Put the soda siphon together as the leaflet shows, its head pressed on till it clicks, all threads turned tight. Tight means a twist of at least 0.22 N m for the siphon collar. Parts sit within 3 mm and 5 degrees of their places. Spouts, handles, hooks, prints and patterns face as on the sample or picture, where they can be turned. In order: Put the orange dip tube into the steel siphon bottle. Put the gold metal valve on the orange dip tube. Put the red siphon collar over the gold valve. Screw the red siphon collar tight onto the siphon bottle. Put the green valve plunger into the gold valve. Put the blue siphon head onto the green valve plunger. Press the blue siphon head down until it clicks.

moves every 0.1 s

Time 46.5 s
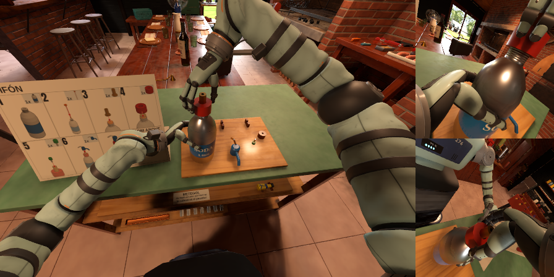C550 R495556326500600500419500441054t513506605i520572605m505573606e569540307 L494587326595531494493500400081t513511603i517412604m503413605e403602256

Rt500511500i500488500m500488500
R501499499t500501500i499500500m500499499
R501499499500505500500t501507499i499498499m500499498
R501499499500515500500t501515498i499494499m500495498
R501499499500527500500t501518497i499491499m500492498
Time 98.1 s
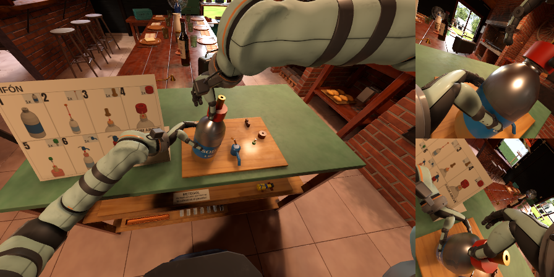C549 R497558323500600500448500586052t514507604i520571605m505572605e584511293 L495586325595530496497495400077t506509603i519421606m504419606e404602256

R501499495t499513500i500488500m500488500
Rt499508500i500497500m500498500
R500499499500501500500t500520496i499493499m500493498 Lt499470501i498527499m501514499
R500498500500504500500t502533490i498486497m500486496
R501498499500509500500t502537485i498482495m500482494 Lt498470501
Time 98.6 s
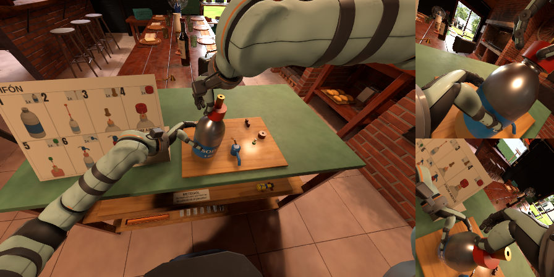C549 R497558323500600500452500588008t516534600i519554604m505555602e583510293 L495586325595530496497495400077t506509603i519421606m503419606e404602256

R501499499500512500500t497491502i501503501m500502502 Li499527499
R500499499500514500500t496474508
R500498499500515500500t496468508 Lt498471501i499525499m501513500
R500498499500515500500t497476503
R501499499500514500500t498485500
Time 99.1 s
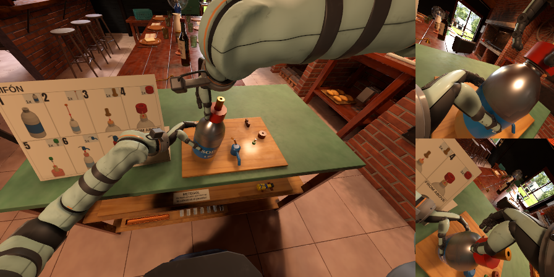C549 R497558323500600499477501597038t512510605i520560605m505560605e578505292 L495586325595530496497495400077t504509602i520421606m504419606e404602256

R501499499500514500500 Lt499472502m501512500
R501498499500515500500t500506500 L501499499501499500500
R501498499501515500500t501511500
R501499499501514500500t501511500 Lt500472502i498522500m500511500
R500499498500514500500 L502498499501499500500
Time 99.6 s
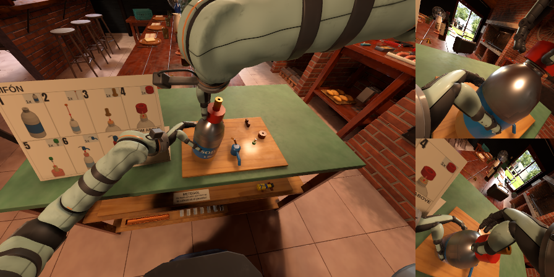C549 R497558323500600500505500600032t512516605i520560605m505561605e571499290 L495586325595531496498495400077t503510602i520422606m505420606e404602256

R500499499500515500500
R501500499500515500500 Lt502471502i498523499
R501500499500514500500 L501499499501499499500
R501500499500514500500 Lt502470502i498524499m501512500
R501500499500512500500 L501499499501499500500
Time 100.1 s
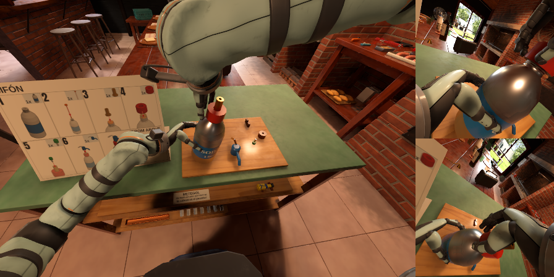C549 R497559323500600500532501595030t513517605i520560605m505561605e562494288 L495586325595530497499495400077t504510602i520422607m505420606e404603256

R501500499500508499500
hold
R501499499500501500500
hold
Rm500499500
Lt503470502m500511499
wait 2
Rt500496500i500505500m500503500
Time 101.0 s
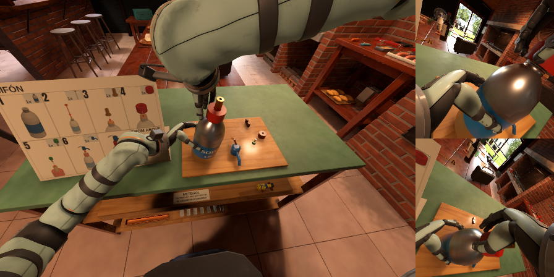C549 R497559323500600500537500593031t513517605i520560605m506561605e559493287 L495587325595530498499495400077t505510602i520422607m505420606e404603256

Rt500491500i500510500m500510500
Rt500488499i500512500m500515499 Lt503471502i497522499m500510500
R501499499i500509500m500513499
Rt500495500m500505500 L502498499
Rt500498500m500499500
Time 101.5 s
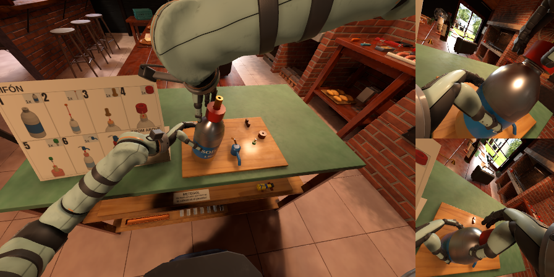C549 R497559323500600499537501593056t512506604i520573605m506576605e559493287 L495587325595530498499495400077t505510602i519422606m504419606e405603256

R501498499500499500500
R501498499500497500500
R501498500500495500500
R501498500501491500500
R501498500501485500500
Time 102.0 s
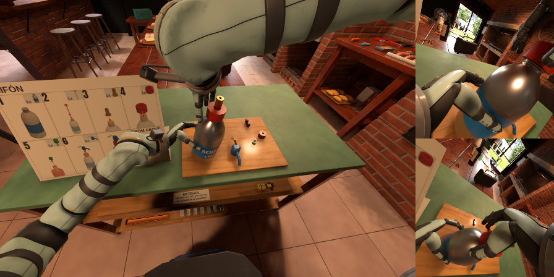C549 R497559323500600500529500596056t512505604i520573605m506574605e562494288 L495586325595530498499495400077t505510602i519421606m504419606e405603256

R501498500500477501500
R501498500499469501500
R501497500500462500500
R501497500500458500500 Lt501472502i499524499m501512500
R501498499500457501500
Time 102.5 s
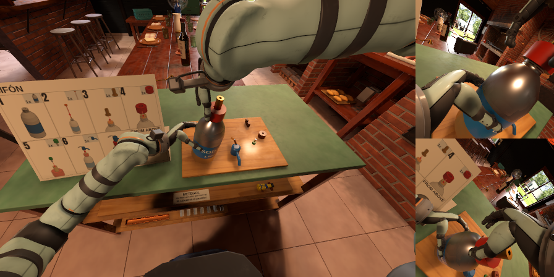C549 R497558323501600500468501595056t512505604i520573605m506574605e579506293 L495586325595530498499495400077t505510602i519421606m504419606e404603256

R501498500500460501500
R501498500500467501500
R501498500500477501500
R500498500500488500500t497501500
Rt496501500 Lt497473501
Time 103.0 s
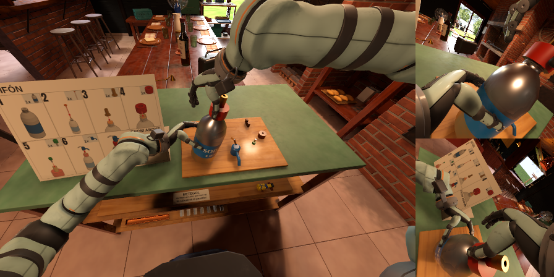C549 R497557323500600500425500566057t516504604i520573605m506574605e588517294 L495586325595530498500495400076t508509603i519421606m504420606e405603256

Rt495501500
hold
R501499499t496505500i500496500m500495500 Lt496475501i498523500m501510500
R501499497t497511500i500490500m500490500
R501499496t497512500i500488500m500488500 Lt495476501
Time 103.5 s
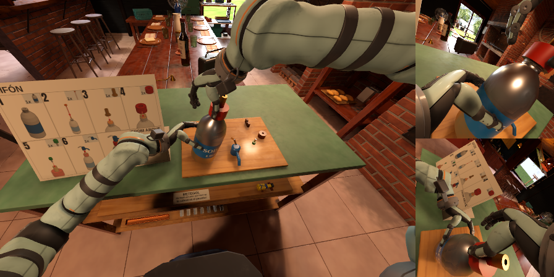C549 R497558323500600500425500566046t515508605i520567605m506567605e588517294 L495586325595530498500495400076t507508603i519421606m504419606e405603256

Rt497511500i500495500m500495500 Lt496475501m501511500
R500499499499502500500t497504500i500496500m500495500 Lt496474501i499525499m501512500
R500499499500505500500t497503500
R500499499500509500500t497504499 Lt496472501i500527499
R501499499500513500500i500499500 L501498498501500500500i499526499
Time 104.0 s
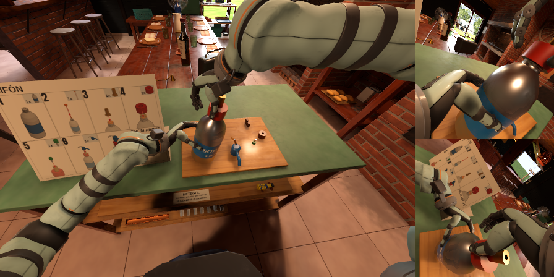C549 R497558323500600500432500573036t515512605i520561605m506561605e587516294 L495587325595530498500494400076t506508603i519421606m505419607e405603256

R501499499500515500500t498505499 Lt496473501i499525499
R500499499500515500500t498503500
R499499499500514500500t499508499i500496499m500497499
R500498499500514500500t500518497i499491498m499492498
R501498500500515500500t501527493i499487497m499488496
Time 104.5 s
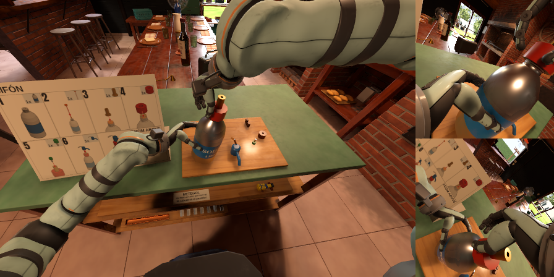C549 R497558323500600500454500589019t515523603i520555604m505555604e583510293 L495586325595530498500494400076t504509602i519422606m505420607e405603256

R501499499500515500500t498499500i500504501m500503501 Lt498474501i499523499
R501499499500515500500t497489502 L501499499501499500500
R500499499500515500500t497482504 Lt499475502i499522500m500510500
R500499499500514500500t498487502 L501499500501499500500
R500499499500514500500t499497500 L501499500t500476502i498521500
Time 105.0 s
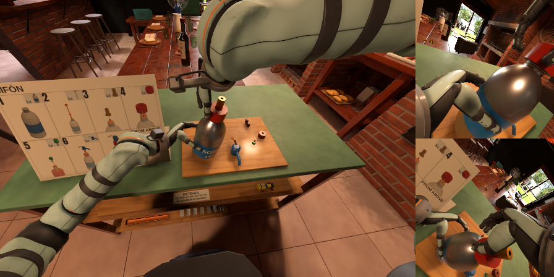C549 R497558323500600500481500598033t512514605i520561605m505560605e577505292 L495586325595530499500494400076t503510602i520423607m505421607e405604256

R501500499500515500500t500502500 L501499500501499500500t500474502
R501500499500515500500 Lt501473502i498521499
R501500499500514499500 L501499499501499500500
R501500499501511499500 L502499499501498500500
R501500499501508500500
